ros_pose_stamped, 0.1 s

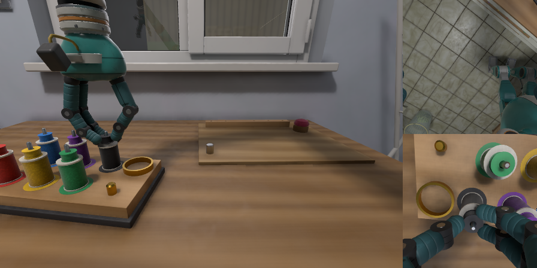R 500 -79 95, 2 -1 -100, 53 85 0, 11, tips 0 -14 145, 12 14 146, -12 15 147. L 369 379 480, 0 0 -100, 0 -100 0, 126, tips 0 75 145, 12 -74 147, -12 -74 147. Base. Head -34 20. Camera 174 -52 197, 78 -53 -34, -56 -83 0
right_pose: {position: {x: 0.4999, y: -0.0791, z: 0.0954}, orientation: {x: 0.278, y: 0.961, z: -0.002, w: 0.013}}
right_gripper: {position: 0.0111}
right_thumb: {thumb_x: 0.0000, thumb_y: -0.0137, thumb_z: 0.1451}
right_index: {index_x: 0.0115, index_y: 0.0143, index_z: 0.1459}
right_middle: {middle_x: -0.0115, middle_y: 0.0148, middle_z: 0.1467}
left_pose: {position: {x: 0.3694, y: 0.3794, z: 0.4800}, orientation: {x: -1.000, y: 0.000, z: 0.001, w: 0.000}}
left_gripper: {position: 0.1261}
left_thumb: {thumb_x: 0.0000, thumb_y: 0.0751, thumb_z: 0.1454}
left_index: {index_x: 0.0115, index_y: -0.0741, index_z: 0.1465}
left_middle: {middle_x: -0.0115, middle_y: -0.0741, middle_z: 0.1465}
base: {forward: 0.0000, left: 0.0000, turn_left: 0.000}
head: {pan: -0.593, tilt: 0.347}

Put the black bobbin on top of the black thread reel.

right_pose: {position: {x: 0.4999, y: -0.0791, z: 0.0933}, orientation: {x: 0.278, y: 0.961, z: -0.002, w: 0.014}}
right_gripper: {position: 0.0106}
right_thumb: {thumb_x: 0.0000, thumb_y: -0.0147, thumb_z: 0.1451}
right_index: {index_x: 0.0115, index_y: 0.0153, index_z: 0.1459}
right_middle: {middle_x: -0.0115, middle_y: 0.0159, middle_z: 0.1467}
left_pose: {position: {x: 0.3693, y: 0.3794, z: 0.4800}, orientation: {x: -1.000, y: 0.000, z: 0.001, w: 0.000}}
base: {forward: 0.0000, left: -0.0001, turn_left: 0.000}
head: {pan: -0.591, tilt: 0.347}
